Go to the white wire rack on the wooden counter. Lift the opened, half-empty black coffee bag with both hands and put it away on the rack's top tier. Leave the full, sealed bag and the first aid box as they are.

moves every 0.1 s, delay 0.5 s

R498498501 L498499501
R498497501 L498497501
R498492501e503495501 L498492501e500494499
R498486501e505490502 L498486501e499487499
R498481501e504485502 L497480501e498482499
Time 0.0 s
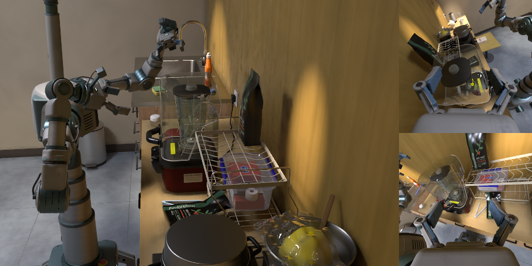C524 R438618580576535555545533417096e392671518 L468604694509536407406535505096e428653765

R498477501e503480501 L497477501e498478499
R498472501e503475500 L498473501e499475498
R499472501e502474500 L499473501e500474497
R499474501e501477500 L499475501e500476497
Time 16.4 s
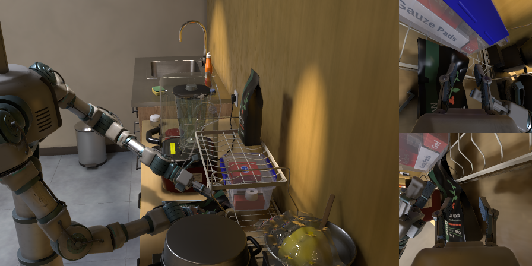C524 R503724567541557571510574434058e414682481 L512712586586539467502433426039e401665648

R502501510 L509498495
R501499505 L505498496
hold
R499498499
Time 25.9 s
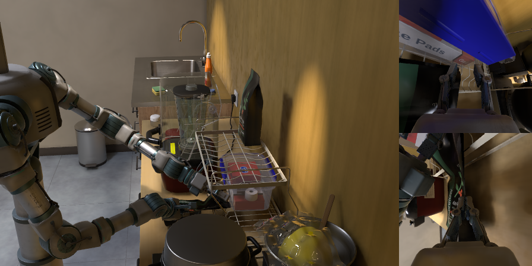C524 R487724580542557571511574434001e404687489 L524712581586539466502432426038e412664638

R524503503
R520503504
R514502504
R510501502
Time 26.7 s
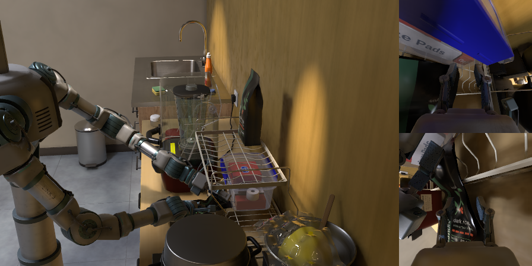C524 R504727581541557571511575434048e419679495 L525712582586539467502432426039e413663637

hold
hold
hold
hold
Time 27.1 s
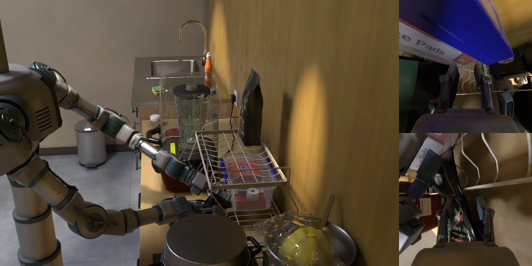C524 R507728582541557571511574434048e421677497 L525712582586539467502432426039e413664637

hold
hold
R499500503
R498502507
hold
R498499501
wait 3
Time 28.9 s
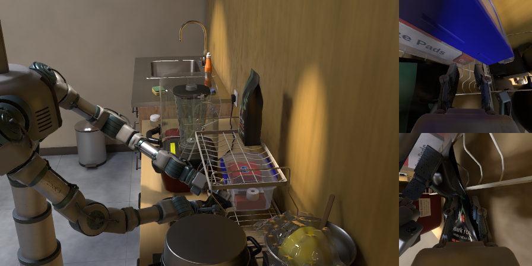C524 R507729584541557571510574434015e422676499 L525712582586539467502432426039e413664637

hold
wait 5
R494498498
R490496497
R487496497
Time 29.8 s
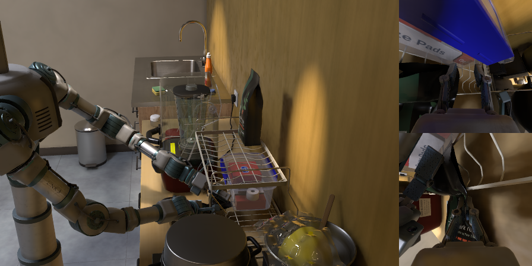C524 R507729584542557571511574434000e422676499 L525712582586539467502432426039e413664637

R486496497
R484497497
R483497496
R482498496
R480499496
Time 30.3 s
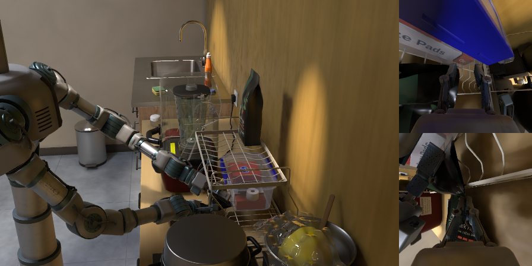C524 R505728584542557571511574434000e420678498 L525712582586539467502432426039e412664637

R481498496 L504498501501500500497
R487494497
R487495498
R486496497
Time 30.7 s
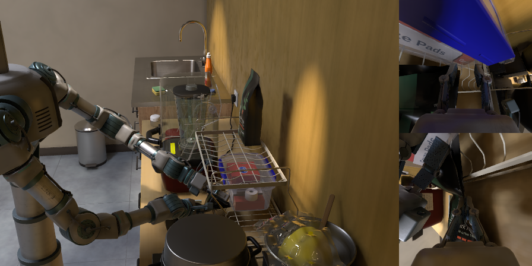C524 R501726583542557571511574434000e416680495 L524712581586539467502432427039e412664638

R487496497
R487497497
R488496497 L499498499500500500503
R489497498
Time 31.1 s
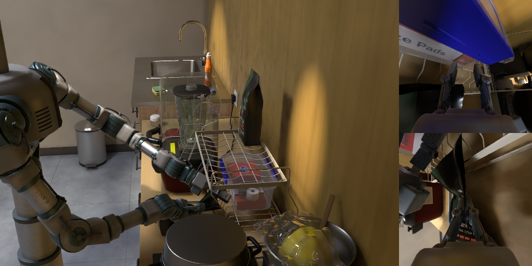C524 R493726582542557571510574434000e410684492 L525712582586539467502433426036e413663638

R494497499
R497498499
hold
hold
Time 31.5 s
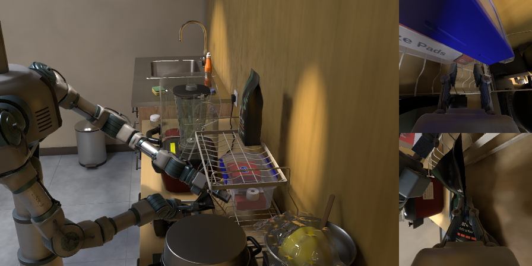C524 R489725581542557571510574434000e405686489 L525712582586539467502433426036e413663638

hold
hold
hold
hold
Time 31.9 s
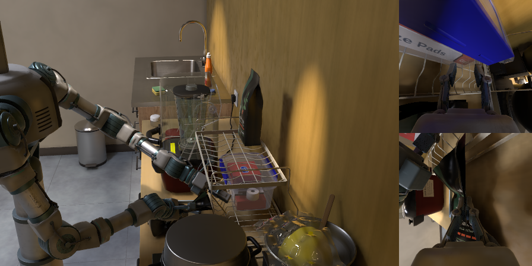C524 R486724580542557571510574434000e403687488 L525712582586539467502433426039e413663638

hold
hold
hold
hold
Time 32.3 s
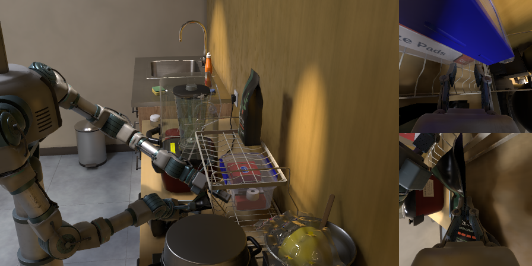C524 R486724580541557571510574434000e403687488 L525712582586539467502433426039e413663638

R499500498 L493495501497499501528
R498501497 L486491503495498503500
R498502495 L479487506493498504500
R498502493 L474483508491498505500
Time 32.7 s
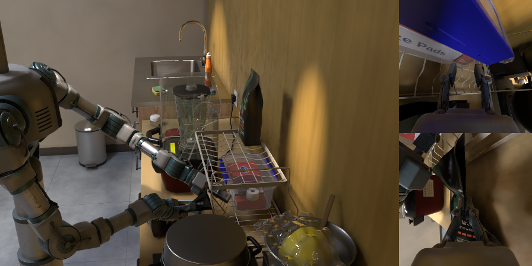C524 R486724580541557571510574434000e403687488 L525712582586539467502433426039e413663638

R500501486 L465482511491499506500
R501500479500501500500 L458483512493500506500
R503497473 L454491512495502507500
R504495469 L453502510497503508500
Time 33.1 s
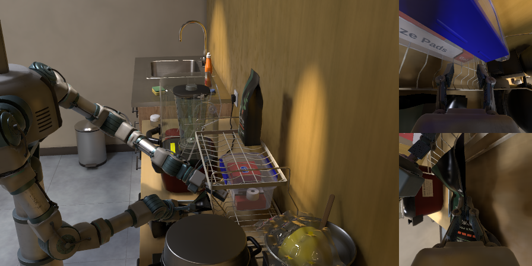C524 R486725580541557571510574434000e403687488 L522710583585540467506429430058e411662641

R504494472 L459519505499502509500
R503494477 L468535499500501509500
R503495485 L482541492500501506500
R502496492 L496538486500501503500
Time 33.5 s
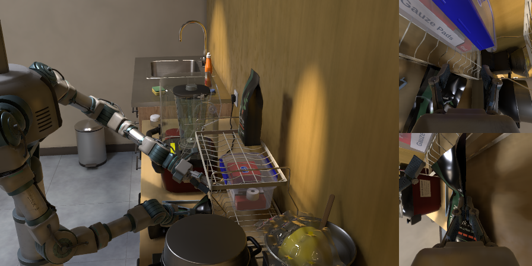C524 R486726573542557570510574434000e402687484 L506703588582543463513422439067e402658655

R500497497 L506529481
R499498498 L511520479501500501500
L512512480
L512506483
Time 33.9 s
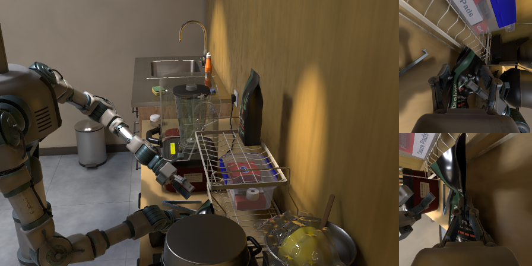C524 R488724562542557570510574434000e402687475 L490714590575553460522423440067e394656662

L510502486
L507500489
L503499493
hold
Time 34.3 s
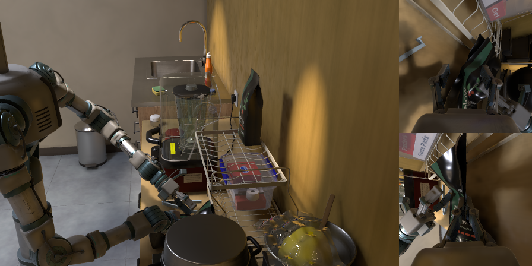C524 R489724561542557570510574434000e402686473 L493726582574554460523424439067e397664653

hold
hold
hold
hold
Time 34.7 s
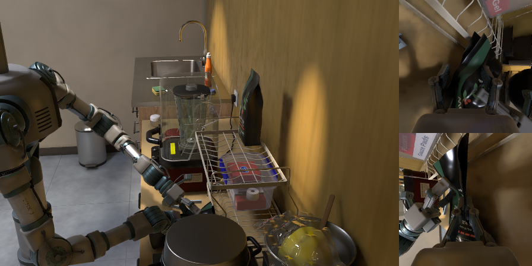C524 R489724561542557570510574434000e402686473 L498728577574554460523424439067e402666647

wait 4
L499498499500500500460
L499498499500500500460
L499498500500500500460
L499499500500500500490
L499498499500500500463
hold
hold
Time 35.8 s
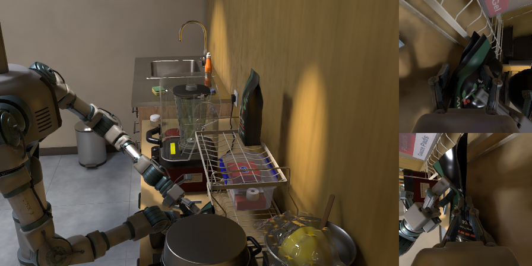C524 R489724561542557570510574434000e402686473 L498728576574555460523424439066e402666646

hold
hold
hold
hold
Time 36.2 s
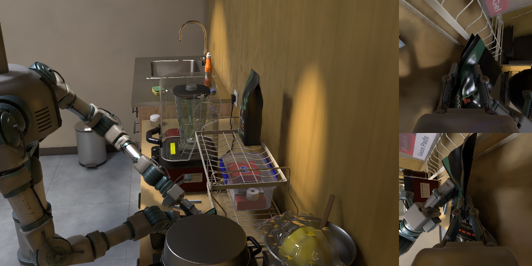C524 R489724561542557570510574434000e402686473 L498728576573555460523424439032e402666646

hold
hold
hold
hold
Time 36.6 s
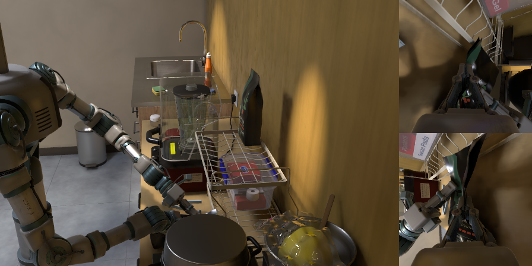C524 R489724561542557570510574434000e402686473 L498728576573555460523424439000e402666647

R497495499 L497495499
R494491498 L493491498
R490487498 L490486497500501499500
R487483498500499500500 L488482497
R485479498 L485478496500502500500
R484476497 L483474496500502500500
R482472497 L483470495500502499500
R481468496500499500500 L482466494500502499500
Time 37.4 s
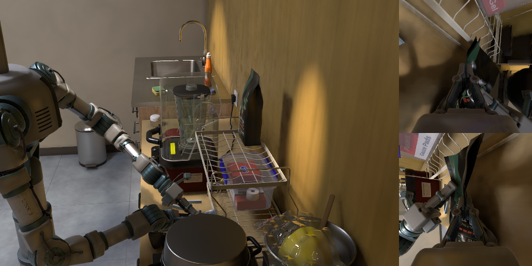C524 R487722561542557570510574434000e401687473 L496726576573555460523424439000e401665648

R483463496 L483460494500503499500
R485459496 L485456494501503499500
R489457496500499500500e508496494 L489455494501504499500
R492457497e514495496 L492455494501504499500
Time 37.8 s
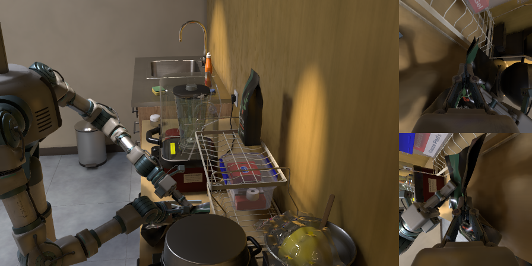C524 R481713559542557571510574434000e397688470 L490716575573554458521424439000e399662653

R495457497 L496454495501503499500e510479509
R498457497500499501500 L499454495502504500500e512478507
R502455496 L502452495502504500500e515474505
R505454496 L504451495501503499500
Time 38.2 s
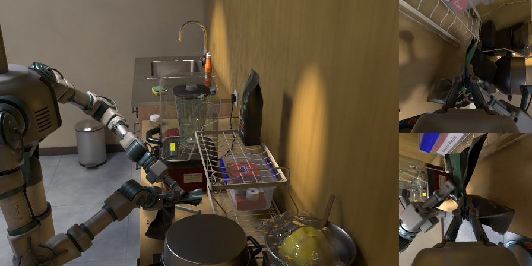C524 R474697557541557571511574434000e394688467 L483699572572553456517424437000e398655660

R507456496 L507453495501503500500
R510457496499500501500 L511455495502503501500
R514458496 L514456495502502501500
R518459496499501501500 L518457495502501501500
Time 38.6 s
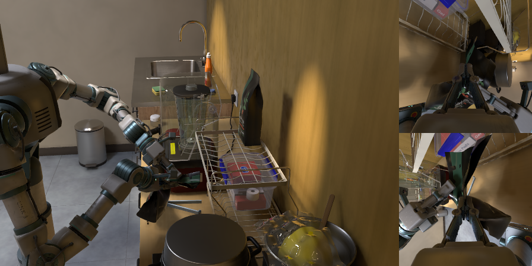C524 R472679556540558571511574434000e400686466 L481679571570554453513426434000e402646665

R522460496499502502500 L522458495502501502500
R524462496499502502500 L524460495502500502500
R526463495498501502500 L526461495502500502500
R528464495498501502500 L527463495502499502500
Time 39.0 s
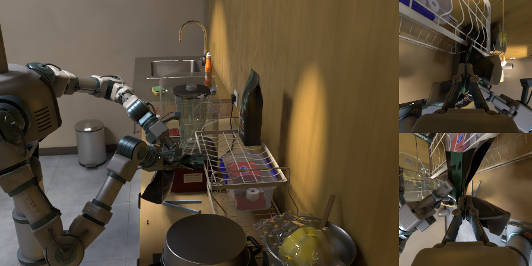C524 R476660554540559571511573433000e413681469 L485660569568555452511428432000e409634666

R530467496498502502500 L530466496502499503500
R532471496497503503500 L532471496503499503500
R535478497496502503500 L534478498504499503500
R536485498496502502500 L536485499504500502500
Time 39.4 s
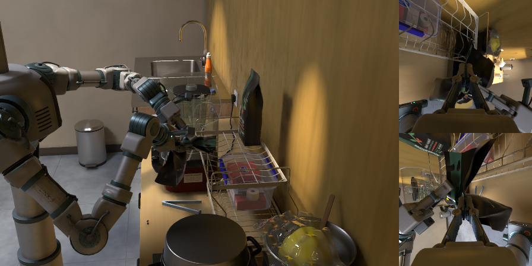C524 R486644553540561569507572431000e429671473 L495643567566559453512430430000e418622662

R534493499496502501500e515477512 L535492500503500502500
R531498500495502501500 L531497501503499502500
R527501501495502501500 L527501502504499502500
R523504501496502501500 L523503502503499501500
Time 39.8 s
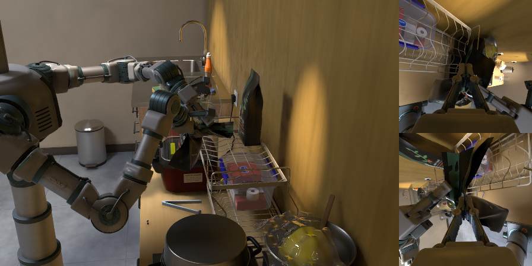C524 R500631552539566565502570428000e442657478 L510630565563564456516434427000e427612654

R519505500497501500500 L519505501503499501500
R516505500497501500500 L516505502
R512504501497501500500 L512503501502500500500
R509503501498501500500 L509503501
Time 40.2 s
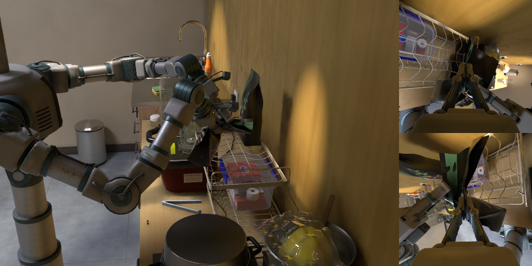C524 R516628552538571559499565424000e450646482 L525627566560569460519438424000e435607643

R505500500 L504501501501499500500
hold
hold
hold
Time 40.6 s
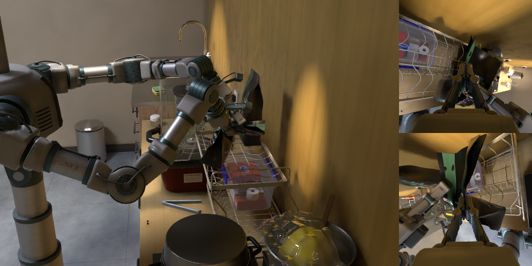C524 R525631553538574555496561421000e453640485 L534630566559571462521441422000e439607636

hold
R498499500 L498498501
hold
hold
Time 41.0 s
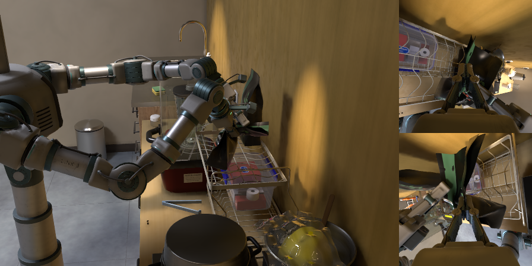C524 R527631553538575554496560420000e454638486 L536631566559572464521442421000e440607633

hold
hold
hold
R498499500
